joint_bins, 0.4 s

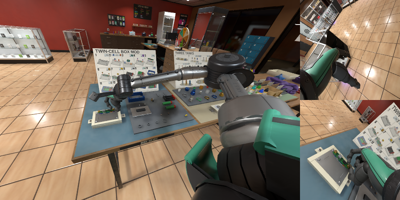R joints 121 58 -120 118 56 -59 75, 535 -196 36, 6 0 -100, 100 -4 6, 2, tips 10 34 106, 27 58 109, 7 44 73, -10 40 65, -21 40 58. L joints 109 68 -61 106 69 -112 58, 477 359 298, 0 0 -100, -85 -53 0, 96, tips 15 12 123, 21 -106 124, 4 -106 125, -13 -107 122, -28 -104 102. Torso joints 233. Base. Head -40 30. Camera 130 -59 400, 59 -56 -59, -64 -76 9

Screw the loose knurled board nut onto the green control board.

128 128 128 128 128 128 128 0 133 132 127 124 122 127 128 128 128 128 128 128 128 128 128 128 127 128 128 128 128 128 255 128 128 128 128 128 128 128 128 128 128 128 128 128 128 128 128 128 128 128 128 128
